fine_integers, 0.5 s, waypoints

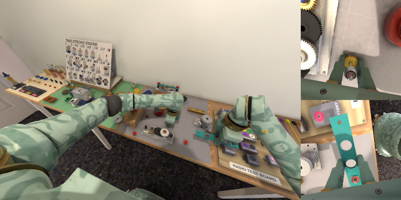R 439 -182 125, 0 1 -100, -100 0 0, 27. L 514 33 12, 0 0 -100, 100 0 0, 24. Base. Head 20 45. Camera 157 28 560, 66 24 -71, 34 -94 0
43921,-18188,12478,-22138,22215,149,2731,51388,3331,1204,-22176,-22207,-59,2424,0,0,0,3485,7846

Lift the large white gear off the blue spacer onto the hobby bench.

43940,-18191,12508,-22136,22213,153,0,51360,3315,3050,-22167,-22230,-76,3424,-5,11,0,3483,7847
